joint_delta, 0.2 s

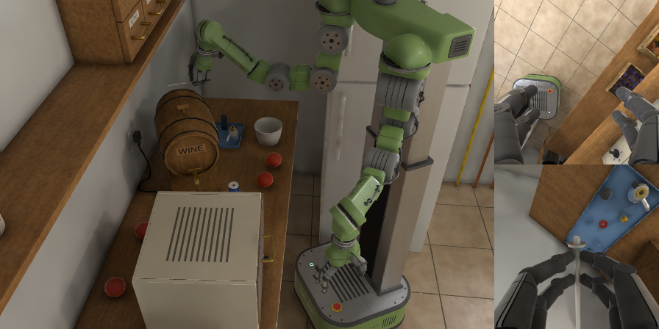R joints 34 7 61 62 46 -141 -84, 502 -531 281, 20 -32 -93, -13 93 -35, 4, tips 19 -9 146, 18 11 146, -18 11 147, -18 -9 147. L joints 41 -26 80 56 126 140 -89, 372 447 132, 0 0 -100, 100 9 0, 106, tips 18 61 147, 18 -61 147, -18 -61 147, -18 60 146. Torso joints 814. Base. Camera 871 1171 1286, -24 -72 -65, -94 35 -4

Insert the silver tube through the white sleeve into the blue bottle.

R488495554518534452452496t500506497i500492497m500492497r500508496 L500501500500500500500499t500500500i500500500m500500500r500500500 B500500500
